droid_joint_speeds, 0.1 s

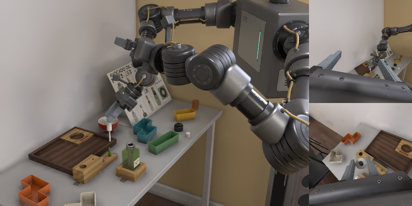R joints 86 23 -115 103 -40 -50 -35, 623 -114 1003, 70 14 -70, 19 -98 0, 33. L joints 51 59 -18 111 -48 27 -123, 538 248 1374, 35 -93 -7, -86 -29 -41, 110. Torso joints 873. Camera 624 1218 1646, -12 -91 -40, -99 13 1

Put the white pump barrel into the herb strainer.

[-0.06, -0.27, 0.19, 0.58, -1.28, -0.43, 1.40, 0.75, 0.00, 0.00, 0.00, 0.00, 0.00, 0.00, 0.00, 0.00, 0.000]
